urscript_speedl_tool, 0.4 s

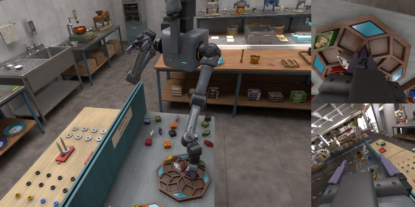R -141 367 1116, -35 8 -94, -90 26 35, 94. L 150 1099 829, 0 100 0, -25 0 -97, 30. Base. Camera 1143, -5 55 83, 100 8 0

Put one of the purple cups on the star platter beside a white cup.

speedl(in_tool([0.000, 0.000, 0.000, 0.00, 0.00, 0.00]), a=5) # right
rq_move(0) # right
speedl(in_tool([0.000, 0.000, 0.000, 0.00, 0.00, 0.00]), a=5) # left
rq_move(132) # left
set_base([0.000, 0.000, 0.000])
